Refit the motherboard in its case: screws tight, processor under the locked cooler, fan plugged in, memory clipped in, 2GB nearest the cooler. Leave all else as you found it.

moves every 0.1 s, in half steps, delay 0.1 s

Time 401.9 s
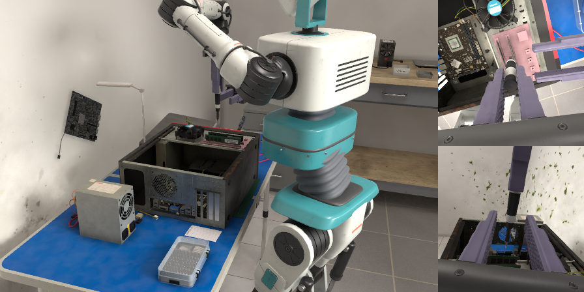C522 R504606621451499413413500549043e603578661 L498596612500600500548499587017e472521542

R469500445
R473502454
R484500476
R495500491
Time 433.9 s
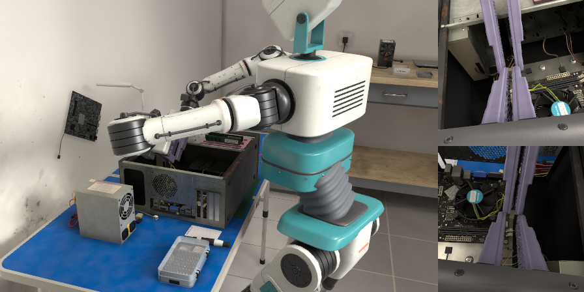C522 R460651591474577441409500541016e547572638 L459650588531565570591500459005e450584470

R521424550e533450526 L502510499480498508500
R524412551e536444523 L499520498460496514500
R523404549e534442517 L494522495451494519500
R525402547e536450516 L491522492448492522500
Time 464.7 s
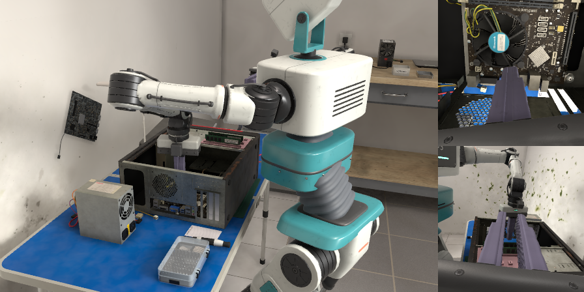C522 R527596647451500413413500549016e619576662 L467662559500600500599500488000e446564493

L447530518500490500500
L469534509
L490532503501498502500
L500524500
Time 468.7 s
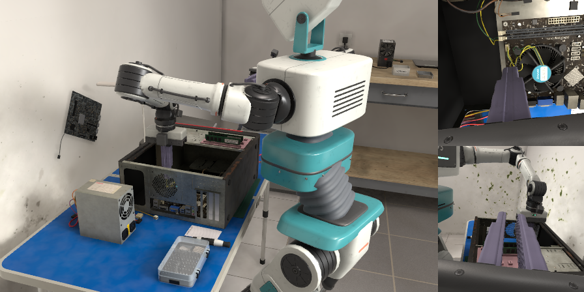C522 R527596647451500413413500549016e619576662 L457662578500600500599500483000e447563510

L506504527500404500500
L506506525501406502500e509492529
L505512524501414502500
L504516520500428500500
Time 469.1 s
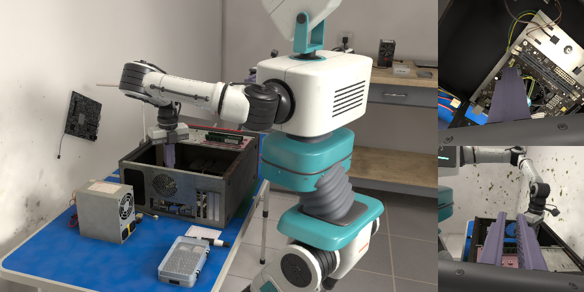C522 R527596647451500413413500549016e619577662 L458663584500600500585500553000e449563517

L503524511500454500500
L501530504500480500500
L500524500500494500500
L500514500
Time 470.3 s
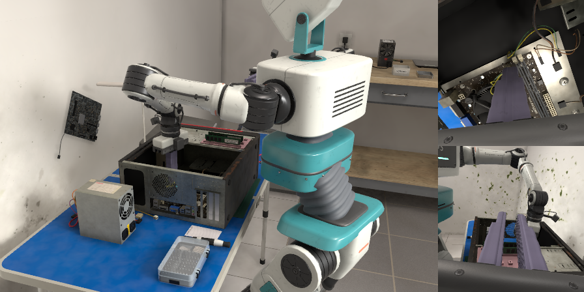C522 R527596647450500413413500549016e619577662 L460670585500600500559500581000e449566520

L503500495
hold
L501500498
L501500498
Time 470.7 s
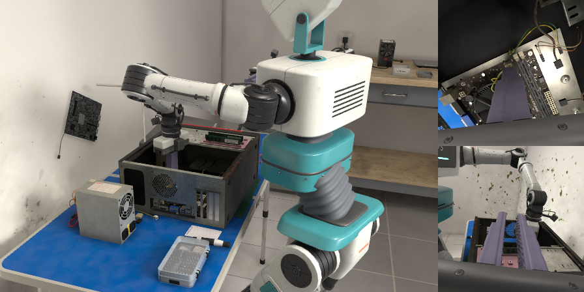C522 R527596647451500413413500549016e619577662 L460670584500600500559500581000e449566519

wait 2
L502504499
L502508499
hold
L502508499500504500500
L502508499500524500500
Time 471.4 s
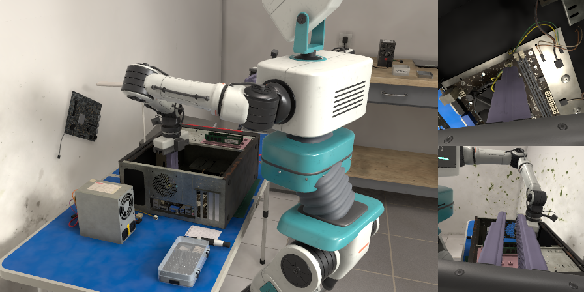C522 R528596647451500413413500549016e619577662 L460670584500600500559500581000e449566519

L502508501500546500500
L502508501500556500500
L504508501500560500500
L504508501500560500500
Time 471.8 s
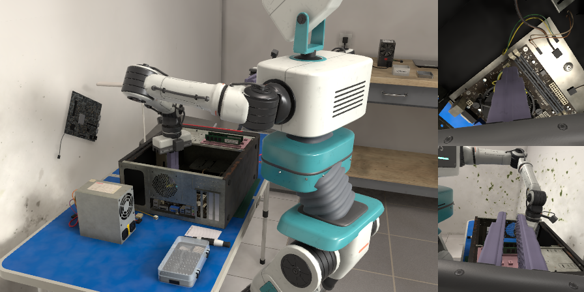C522 R528596647451500413413500549016e619577662 L461670584500600500579500561000e449567519

L504508499499558498500e501500502
L504508499499558498500
L502508499500558500500
L502508499500560500500
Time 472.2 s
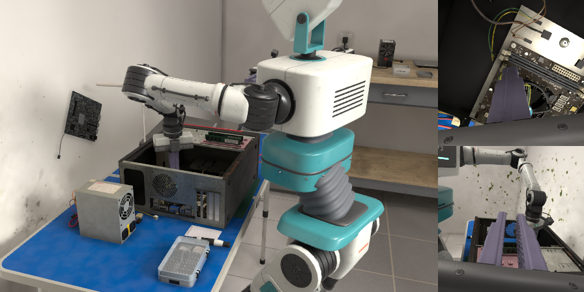C522 R528596647451500413413500549016e619577662 L462670584500600500598500521000e449567520

L502508499500556500500
L499508498502534499500
hold
L496508495500504500500
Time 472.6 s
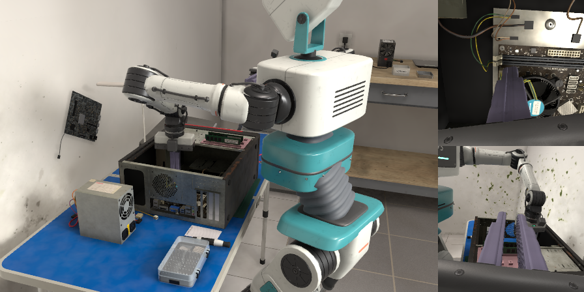C522 R528596647450500413413500550016e619577662 L463670585500600500599500485000e449568520

hold
hold
L496504495
L494500495500496500500
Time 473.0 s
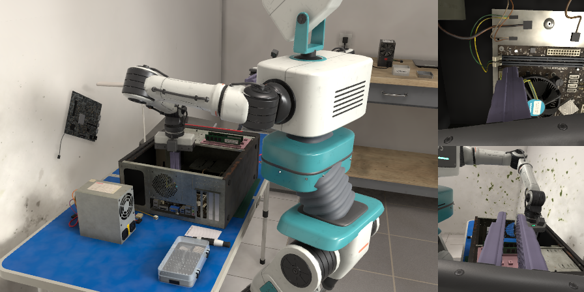C522 R528596647451500413413500549016e619577662 L463670585500600500599500484000e449568520

L494500494500472500500
L492500494498446501500
L492500494498434501500
L493500496500430500500e501494502
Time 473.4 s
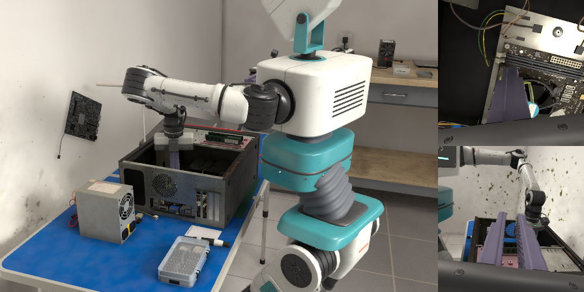C522 R527596647451500413413500549016e619577662 L462670585500600500599500511000e449567519

L493500496500430500500
L495500497500436500500
L498506499500462500500
L500508500500488500500
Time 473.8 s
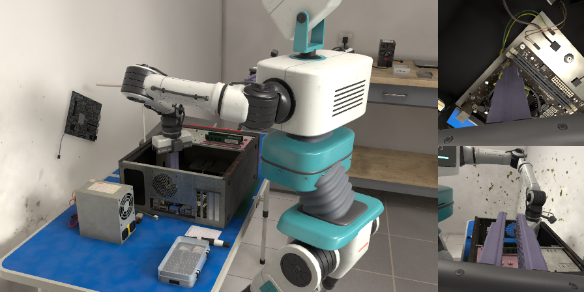C522 R527596647451500413413500549016e619576662 L461670584500600500582500557000e449566519

L501510502
L501510502500506500500
L502510501500530500500
L503510503500556500500
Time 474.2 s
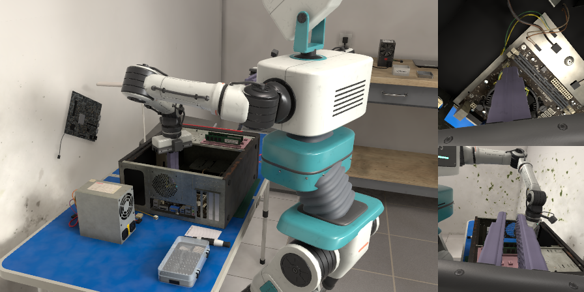C522 R528596647451500413413500549016e619576662 L461670584500600500583500555000e449567519

L505510503500568500500
L505510503502570499500e501504504
L505510503502572499500
L504510501500568500500
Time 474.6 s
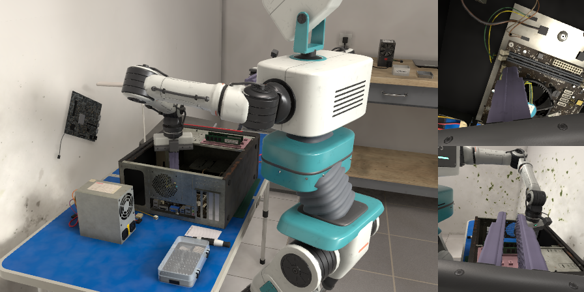C522 R528596646451500413413500549016e619577662 L462670584500600500600500509000e449567519

L504510501500542500500
L502510499
L502510499501504498500
hold
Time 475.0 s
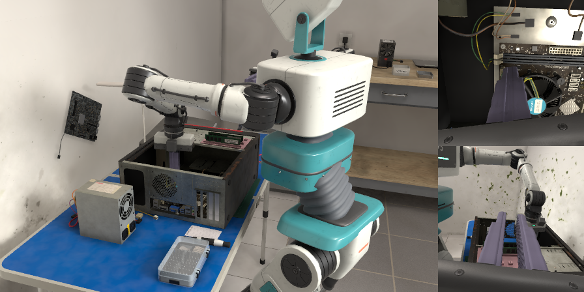C522 R528596647451500413413500549016e619577662 L462670584500600500599500485000e449567520

hold
L502510499500502500500
hold
L502508499
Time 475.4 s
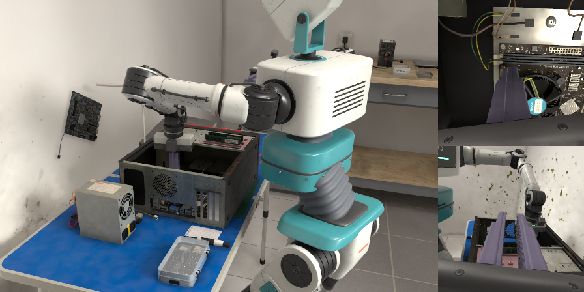C522 R528596647451500413413500549016e619577662 L462670584500600500599500485000e449567519

L502502499
L500496500
L499490502
L499482504
L499476504
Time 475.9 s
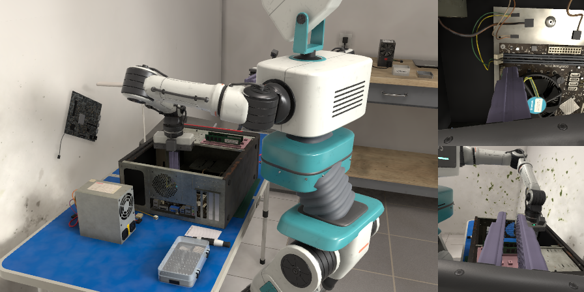C522 R527596647451500413413500549016e619577662 L462669585500600500599500484000e449567519

L499474502
L498472501
L500476500
L500486500
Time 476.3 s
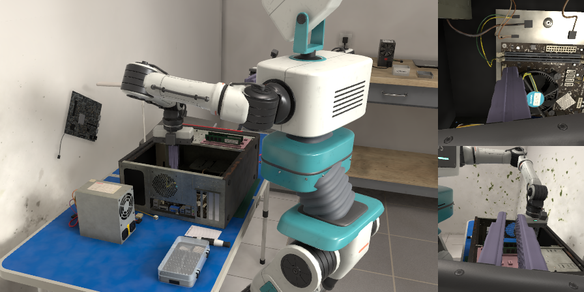C522 R527596647451500413413500549016e619577662 L462663585500600500599500484000e449564518

hold
hold
hold
L500474500500502500514
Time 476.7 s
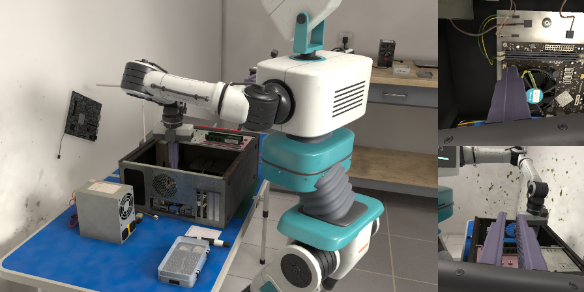C522 R527596647451500413413500549016e619577662 L462662585500600500599500484000e449563518

L500450500500504500500
L500460500500516500500
L502486499500530500500
L501496502500538500500e501498504
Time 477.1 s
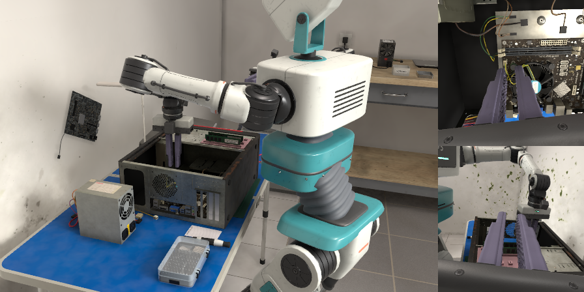C522 R527596647451500413413500549016e619577662 L462654585500600500597500475014e449560516

L500498500500538500500
L500498500500536500500
L500500500500536500500
L498498501500536500500
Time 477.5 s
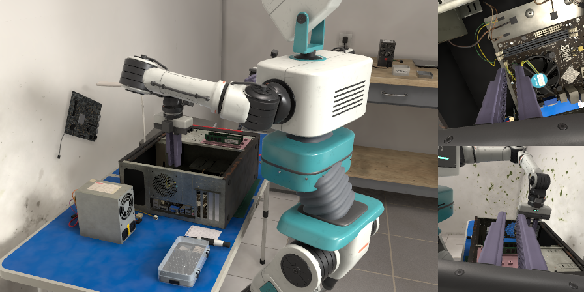C522 R527596647451500413413500549016e619577662 L462654585500600500586500449014e449560516

L500498500500536500500
L500498500500536500500
L500498500500536500500
L500498500500534500500
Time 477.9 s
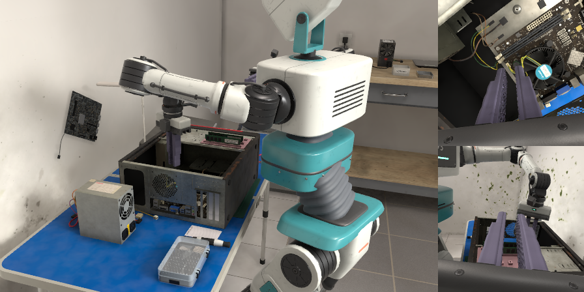C522 R527596647451500413413500549016e619577662 L462653585500600500568500427014e449561515

L500500500500534500500
L499500498500536500500e501498504
L499498498500536500500
L502498499500536500500
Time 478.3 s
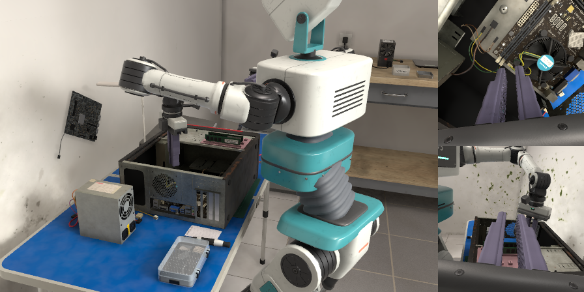C522 R527596647451500413413500549016e619577662 L461653585500600500546500411014e448561515

L502500499500536500500
L500498500500536500500
L500498500500536500500
L501498502500536500500
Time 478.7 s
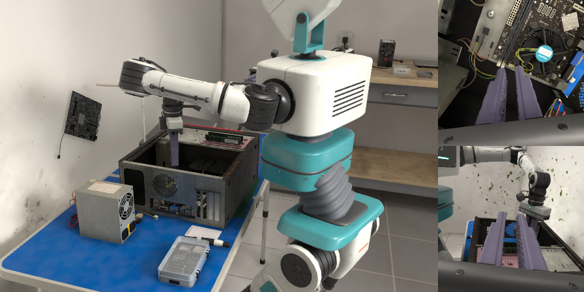C522 R527596647451500413413500549016e619577662 L462653585500600500520500402014e448562515

L501498502500536500500
L500498500500536500500
L500498500500536500500
L500496500500536500500
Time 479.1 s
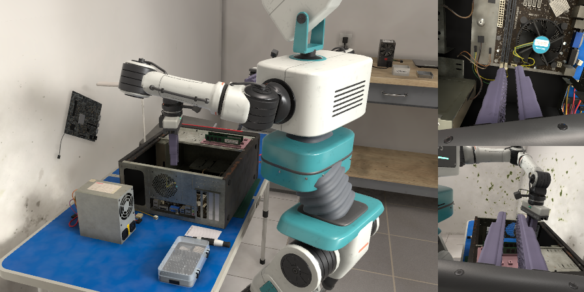C522 R527596647451500413413500549016e619577662 L462652585500600500492500400014e448562514

L504492501500534500500
L523476506500526500500e505484509
L543456510500518500500e509472516
L561434515e515460523
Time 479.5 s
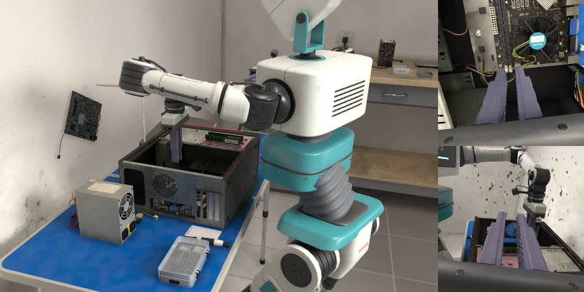C522 R527596647451500413413500549016e619576662 L465648586500600500469501405014e448561515

L576420517
L584418523
L588426530
L592452543
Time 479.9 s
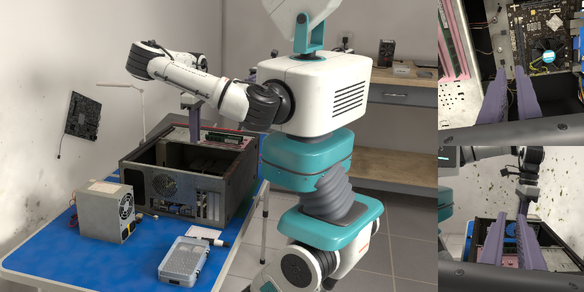C522 R527596647451500413413500549016e619577662 L482631590500600501467501406014e452552520

L592478556
L584496556e548488577
L568506546e542496563
L538520528
